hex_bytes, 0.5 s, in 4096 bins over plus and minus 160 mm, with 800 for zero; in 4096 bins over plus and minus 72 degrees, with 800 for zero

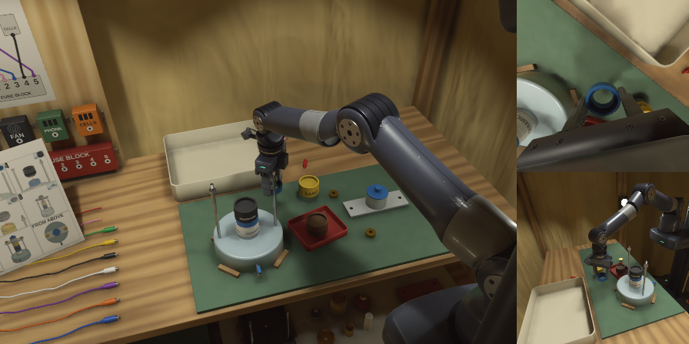R -5 873 992, -1 100 0, 40 0 92, 56. Base. Camera 1761, -3 64 77, 100 5 0

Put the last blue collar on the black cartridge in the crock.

82F4C23CE800800800913800800800
